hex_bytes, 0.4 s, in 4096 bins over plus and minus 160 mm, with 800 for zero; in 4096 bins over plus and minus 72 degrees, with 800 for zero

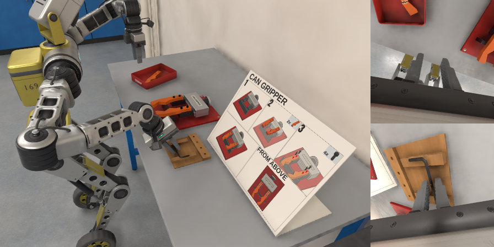R -39 635 699, 47 87 18, -81 50 -32, 12. L -211 470 1102, 0 100 0, 51 0 -86, 34. Base. Camera 657, 0 60 80, 100 0 0

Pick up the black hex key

8017F97FF8057F3806FCC800800800800800800B17800800800
